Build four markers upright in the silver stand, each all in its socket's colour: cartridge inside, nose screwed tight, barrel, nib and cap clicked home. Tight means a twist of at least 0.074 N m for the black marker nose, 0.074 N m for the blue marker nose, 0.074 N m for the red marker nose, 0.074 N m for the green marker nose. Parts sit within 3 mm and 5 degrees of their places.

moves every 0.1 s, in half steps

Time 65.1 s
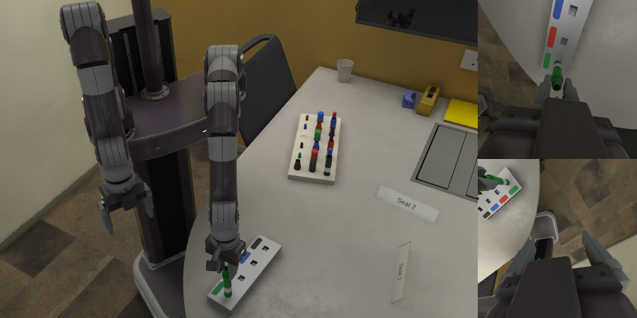C541 R431719444500600500416500446094e418607485 L490762437500600501586501449027e490659489

hold
L499498503500500500500
hold
hold
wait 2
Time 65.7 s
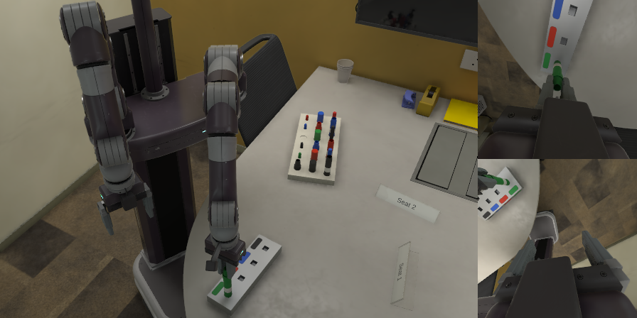C541 R431719444500600500416500446094e418607485 L490762437500600501586500449018e489659489

L501498502500504500500
L501500502500536500500
L499502503500576500500
L499504503500600500500
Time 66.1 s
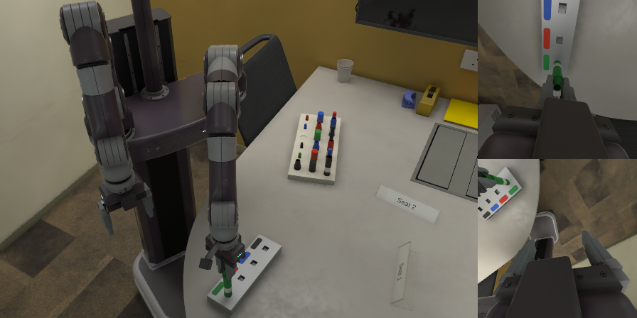C541 R431719444500600500416500446094e418607485 L490762437501600501570500428018e489659489

L501506502500608500500
L502504503501610502500
L502504503501610502500
L501504502500608500500
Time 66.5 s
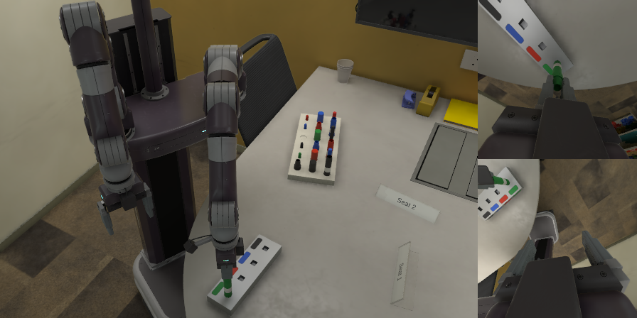C541 R431719444500600500416500446094e418607484 L490762437500600501498501400018e489659489

L499506503500608500500
L499504503500608500500
L502504503500608500500
L502504503500608500500
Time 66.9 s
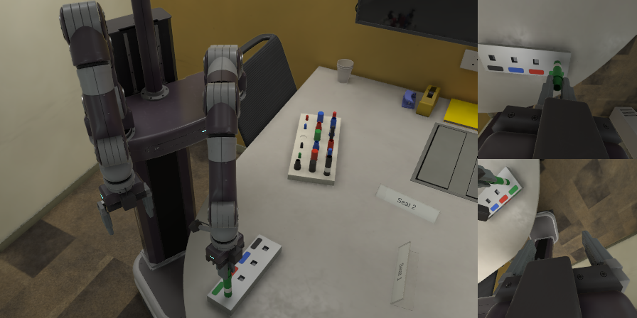C541 R431719445500600500416500446094e418607484 L490762437500600501428501431018e489659489

L501504502500608500500
L501504502499610498500
L501502502497610499500
L501502502498610501500
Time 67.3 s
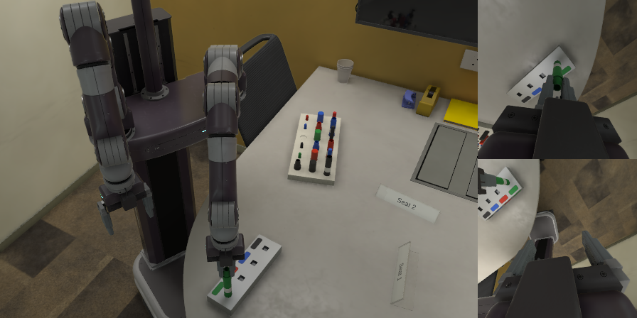C541 R431719444500600500416500446094e418607484 L490762437500600501400500503018e489659489

L501504502500608500500
L501504502499608498500
L501502502497608499500
L501502502497608499500
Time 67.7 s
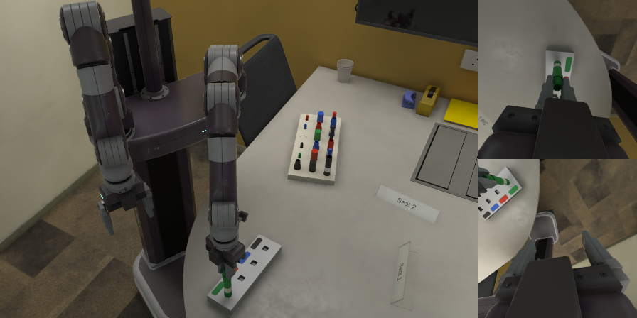C541 R431719445500600500416500446094e418607484 L490763437500600501432499573018e490659489

L501502502500608500500
L500504500500610500500
L500504500497610499500
L499504503497608499500
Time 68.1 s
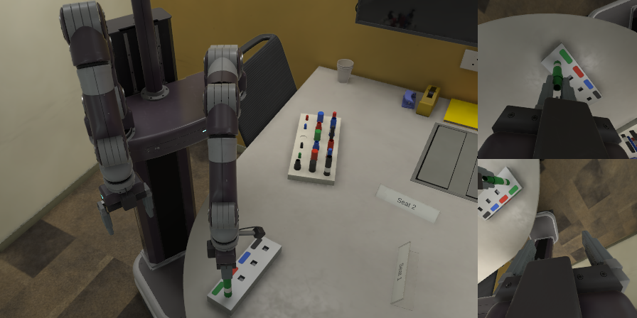C541 R431719445500600500416500446094e418607484 L490763437500600501504499600018e489660488

L499504503498606501500
L501504502498586501500
L501504502498558501500
L501504502498540501500
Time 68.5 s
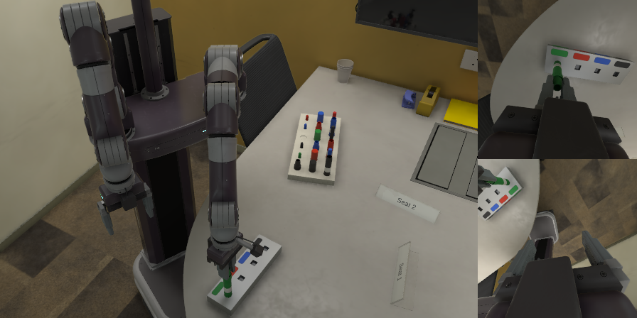C541 R431719444500600500416500446094e418607484 L490763437500600501561499579018e489660489

L498504501498536501500
L498502501498536501500
L498504501498538501500
L501504502498560501500
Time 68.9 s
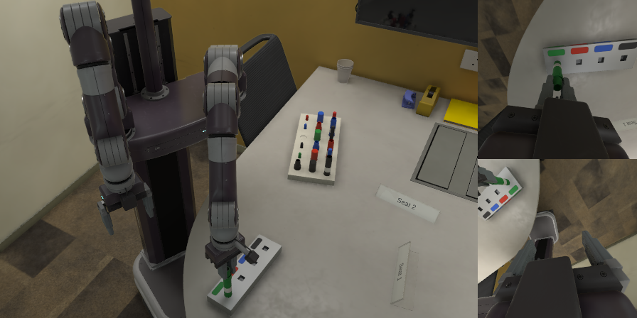C541 R431719445500600500416500446094e418607484 L490763437500600501580499560018e489660489

L499504503498584501500
L499504503498568501500
L499504503500530500500
hold
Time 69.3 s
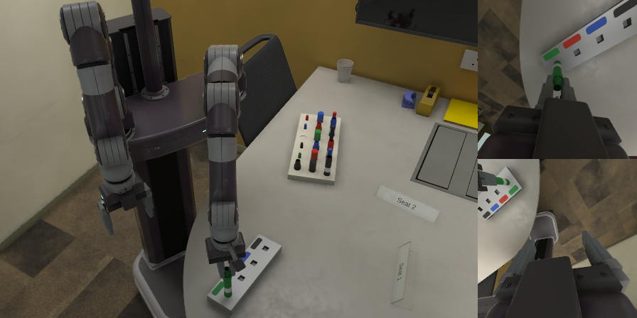C541 R431719445500600500416500446094e418607484 L490763437501600501598499521018e489660489

hold
L499500503498500501510
L499498503498492501509
L501496502498454501500
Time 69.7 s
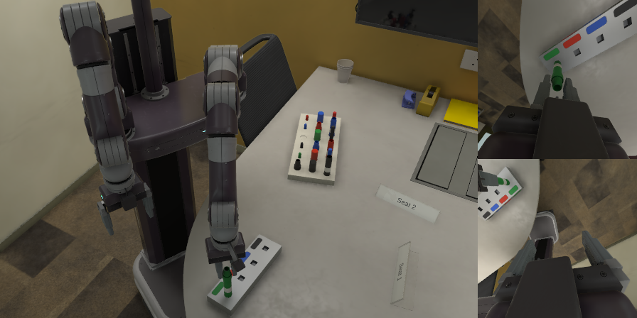C541 R431719444500600500416500446094e418607485 L490763437500600501597500523027e489659489

L501496502500412500500
L499498503500390500500
L499498503500386500500
L499498503500384500500
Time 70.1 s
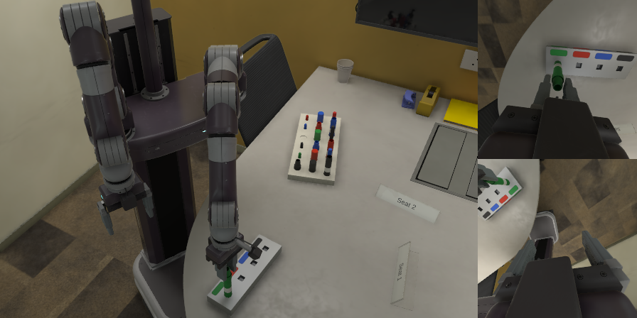C541 R431719444500600500416500446094e418607485 L490763437500600501558499581027e489659489

L501498502500386500500
L501498502500386500500
L502498503500386500500
L501498504499384498500
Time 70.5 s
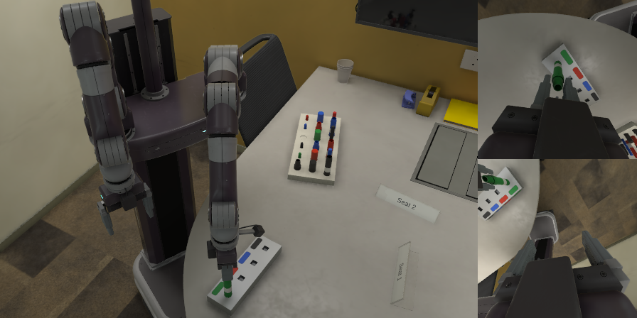C541 R431719444500600500416500446094e418607485 L490763437500600501479499598027e489659489

L499498503499384498500
L499498503498386501500
L501500502498386501500
L501498502500386500500
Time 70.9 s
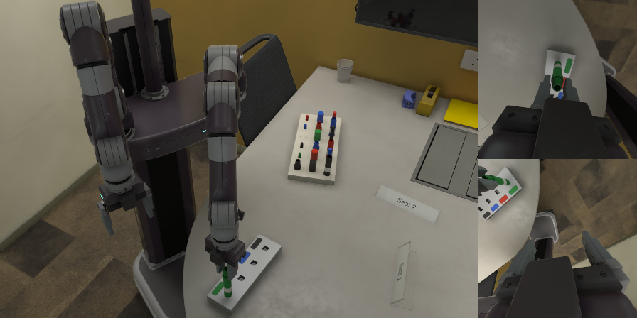C541 R431719444500600500416500446094e418607485 L490763437500600500413500549027e489659489

L499498503500386500500
L499498503500386500500
L501498504500384500500
L501498502498386501500
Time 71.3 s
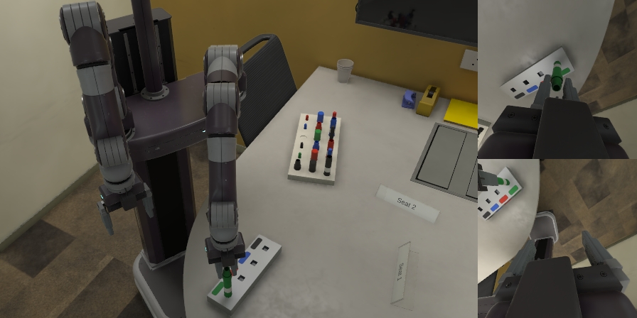C541 R431719444500600500416500446094e418607485 L490763437501600501405501468027e489659489

L501498502498386501500
L501498502500386500500
L499498503500384500500
L499498503500384500500
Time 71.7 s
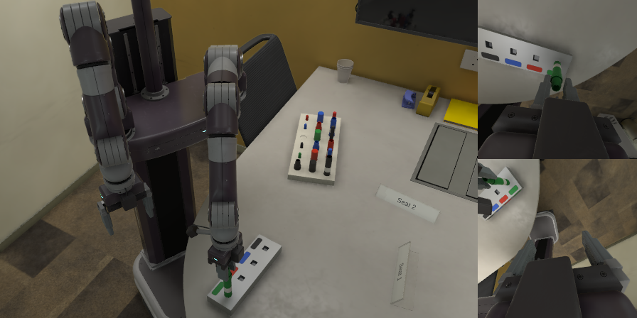C541 R431719444500600500416500446094e418607485 L490763437500600501460501408027e489660489

L501498504500386500500
L502498503497386499500
L499500503497386499500
L499498503500386500500
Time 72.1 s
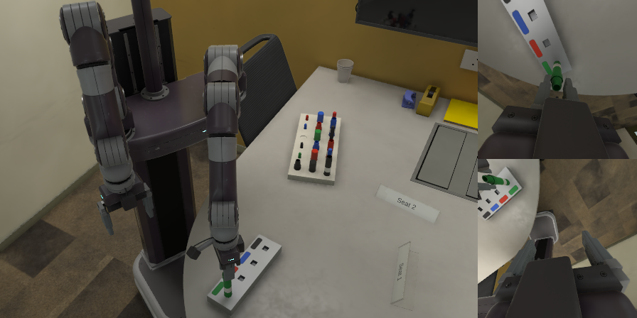C541 R431719444500600500416500446094e418607485 L490763437500600500541500409027e489659489

L501498502500386500500
L501498502500386500500
L499498503498392501500
L499498503498430501500
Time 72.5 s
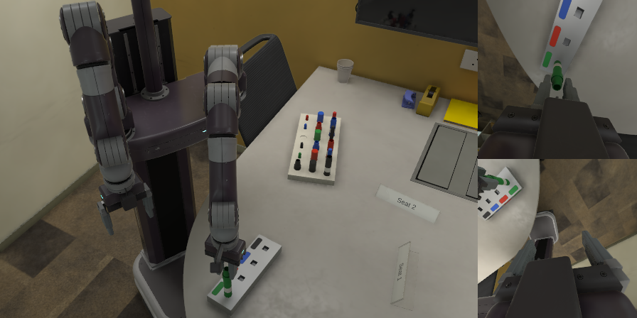C541 R431719444500600500416500446094e418607485 L490763437500600501595500468027e489659489

L501498502500474500500
L501498502
L501498502499500498472
L501498504
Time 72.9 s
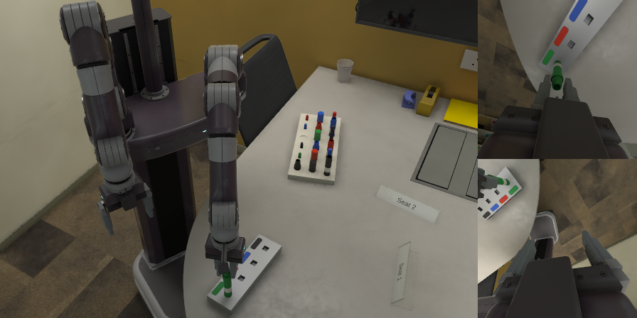C541 R431719444500600500416500446094e418607485 L490763437500600501598500480027e489659489

hold
hold
hold
hold
L499500503501524502500
